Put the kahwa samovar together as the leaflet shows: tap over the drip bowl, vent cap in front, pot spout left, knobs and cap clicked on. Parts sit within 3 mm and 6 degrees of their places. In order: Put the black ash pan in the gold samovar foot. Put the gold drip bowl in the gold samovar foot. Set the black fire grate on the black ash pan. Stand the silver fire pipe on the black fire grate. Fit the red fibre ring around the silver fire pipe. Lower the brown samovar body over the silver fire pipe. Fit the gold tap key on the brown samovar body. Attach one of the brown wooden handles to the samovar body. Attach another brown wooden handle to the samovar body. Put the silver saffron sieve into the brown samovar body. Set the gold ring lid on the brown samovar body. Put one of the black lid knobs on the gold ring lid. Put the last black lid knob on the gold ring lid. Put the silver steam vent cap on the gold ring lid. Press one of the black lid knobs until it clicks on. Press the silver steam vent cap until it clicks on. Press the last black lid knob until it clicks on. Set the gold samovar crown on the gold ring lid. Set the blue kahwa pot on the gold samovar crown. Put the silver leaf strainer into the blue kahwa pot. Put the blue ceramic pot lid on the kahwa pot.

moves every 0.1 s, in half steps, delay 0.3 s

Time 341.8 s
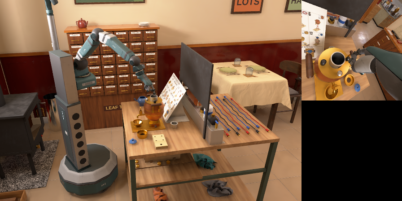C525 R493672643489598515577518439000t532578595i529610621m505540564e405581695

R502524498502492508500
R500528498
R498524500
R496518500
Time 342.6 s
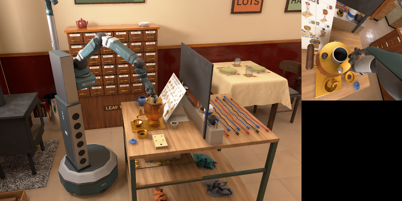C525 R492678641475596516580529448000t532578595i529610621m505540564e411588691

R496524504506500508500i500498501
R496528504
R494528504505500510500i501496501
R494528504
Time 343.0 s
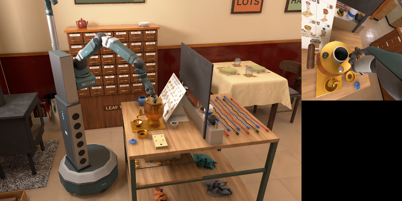C525 R492678642475595516580530448000t532578595i529613620m505540564e411588691

Ri501494502
hold
Ri502494502
R496524502
R498520500505498510500i502493503
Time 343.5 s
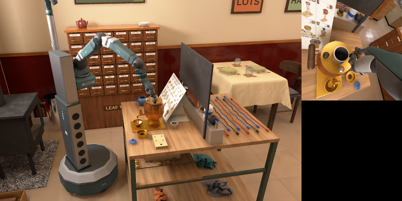C525 R492678642476596516580529447000t532578595i528613620m505540564e411588691

R500514498504498508500
R500508498504498506500i502493503
R500504498502500504500
R500498500502500502500
R500490502
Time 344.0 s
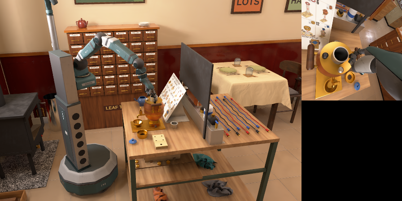C525 R492678642476596516580528447000t532578595i528610621m505540564e411588691

R500482500
R490478503i499503499
R475476515500500500500i499505498
R458480528
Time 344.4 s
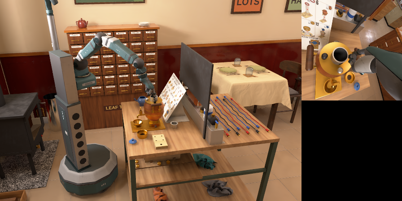C525 R493677641476596516580529447000t532578595i530605623m505540564e411588691

R444488539
R444504539
R454516532
R471526520
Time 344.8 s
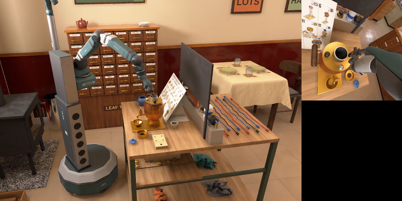C525 R488673644476596516580529447000t532578595i529609622m505540564e407582694

R487528509
R498524502500498502500
R500518500
R500512500502500502500
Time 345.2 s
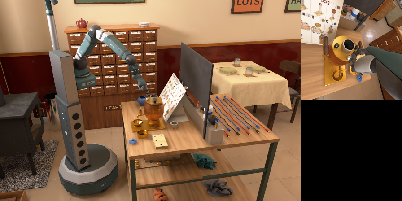C525 R478676651476596516580529447000t532578595i529610621m505540564e401576698

R500510502
R500514502504500504500i499500500
R498518502504500506500
R498524502506500508500
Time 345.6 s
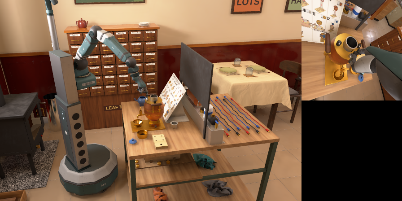C525 R478679651475596516580529448000t532578595i529610621m505540564e402577697

R496528502505500510500
R496530502i501499501
hold
hold
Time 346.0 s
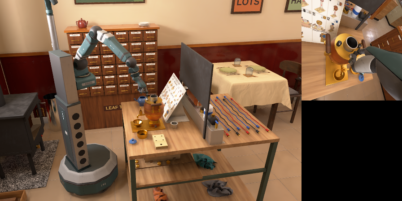C525 R479679651475596516580530448000t532578595i528611621m505540564e402578697

Ri502499501
hold
R496524500507498512500i502499500
R496520498505498510500i503501500
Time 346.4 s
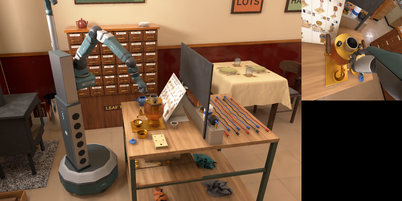C525 R479679652477596516580528447000t532578595i528610621m505540564e402577697

R498514498504498508500i503500500
R498508498
R498500498504500506500i502498500
R498496500502500502500i502499500
R498486500i502501499
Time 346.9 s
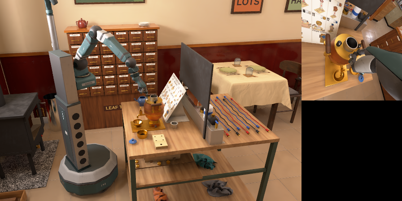C525 R479679651477596515581528448000t532578595i528610622m505540564e402577697

R500472500i500501499
R509468511500496502500i498501499
R524474531500492500500
R537484550500488500500
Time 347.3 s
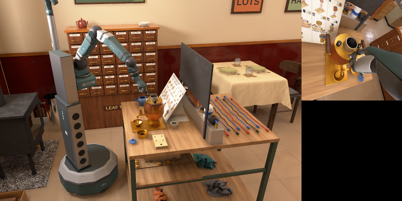C525 R479678651476596516580528448000t532578595i531609622m505540564e401577697

R545494558500486500500
R537508550500488500500
R522524531
R507528512500498500500
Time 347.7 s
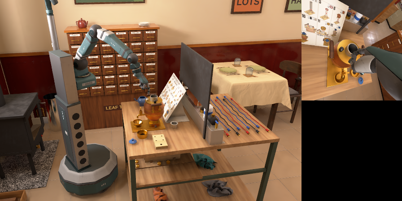C525 R483673657475596514583529452000t532578595i529610621m505540564e401576700

R502522504
R498516502502500502500
R498512500502500504500
R496512500502500504500i500499501
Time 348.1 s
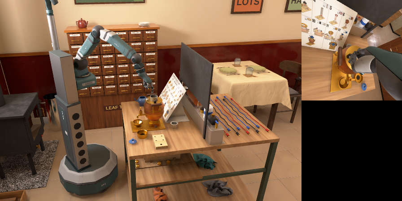C525 R488677663474596513585529457000t532578595i529610621m505540564e405578702

R496518498504500506500
R496524498504500508500
R494528498505500510500
R494530498
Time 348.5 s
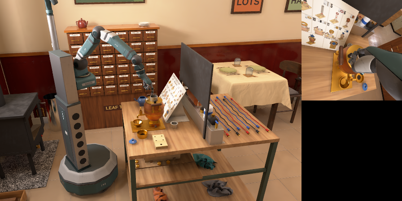C525 R488678663474596513585530457000t532578595i529610621m505540564e406578701

hold
hold
hold
R494522498505500512500
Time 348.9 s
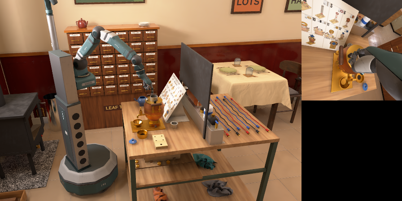C525 R488678663474596513585529456000t532578595i529610621m505540564e406579701

R496518498503500510500
R498512498504500508500
R498506500502498506500
R500500500502498504500
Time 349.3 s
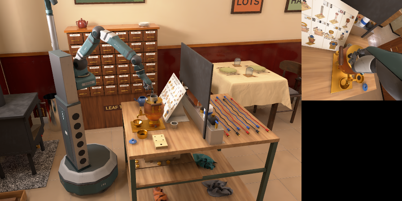C525 R488678664475596513585528456000t532578595i528609622m505540564e406578701

R500494500i501499500
R500484500500500502500i502499500
R500476500i501501500
R498468500i500501500
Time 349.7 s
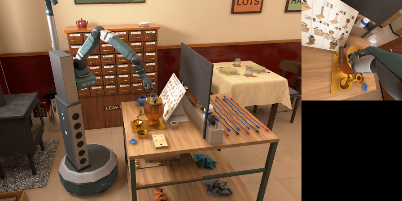C525 R488678664474596513585529457000t532578595i528609622m505540564e405578702

R500466500
R500476500
R500490498
hold
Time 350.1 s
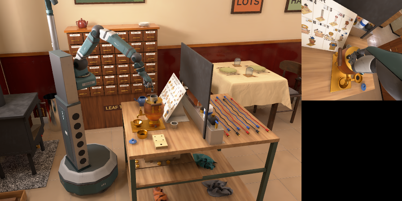C525 R488673664474596513585529457000t532578595i529610622m505540564e404577702

hold
hold
R500500502500500500500t501492510i499504498m500500505
Rt499462529i497510494m500508528
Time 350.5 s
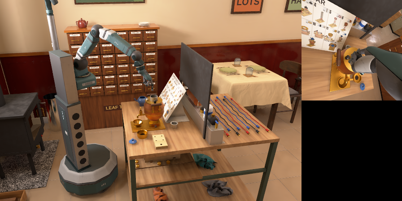C525 R488670663474596513585529457000t532578595i529610622m505540564e403576703

Rt491419528i494516489m499538549
Rt484402505i494516488m498574542
Rt485424486m499581515
Rt491458481i498505495
Rt496484488m500524491
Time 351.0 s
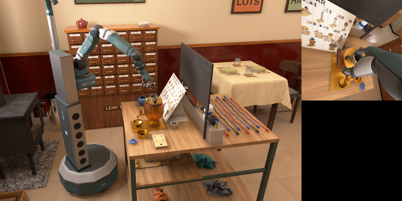C525 R488670664474596513585529457052t529524626i524622614m504559605e403576703

hold
hold
R491498512500500498500t501515511i500491508m500491508
R483496521498502494500t500512508i500488510m500488510
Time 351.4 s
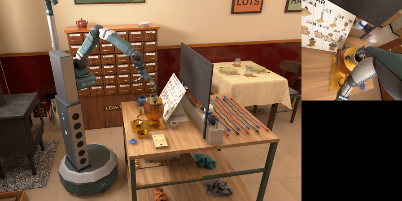C525 R488670664474596513585529457096t515464608i521630607m504629609e403576703

R476494529497504488500t500511507i500488509m500488509
R474494531497506484500t500506502i500487508m500488508
R474494529497506484500i500489508m500488508
R477494525497504486500t500502502i500490507m500488506
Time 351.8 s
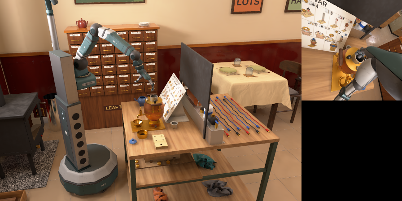C525 R486670666477597512586526456096t515475616i521621615m504621616e401574704

R481496521498502492500t500502502i500489505m500487503
R485498517500502496500t500504503i500493503m500494501
R493498512t500508504i500495501m500495500
R500500506500500500500t499510504i500499500m500501500
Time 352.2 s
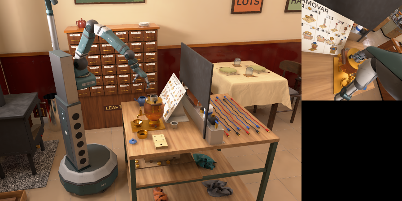C525 R481669672488599510587515452096t516480619i521608623m504606625e393568709

R500500502t500506502i500498501m500497500
Rt500504502i500499500m500499500
Rt500503501
Rt500506501 B500500504
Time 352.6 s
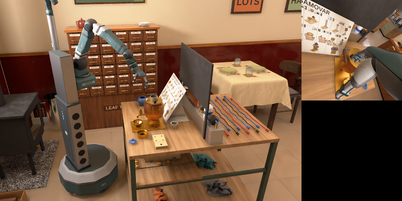C525 R480669674489599511586515452096t515489623i521600626m504601625e391567711

Rt500509502i500498501m500499500 B500500513
Rt500501500i500499500 B500500524
R500500502t500503501i500496500m500498500 B500500534
Rt500499500i500502500m500499500 B500500543
R500500502t500498499i500503499m500501500 B500500551
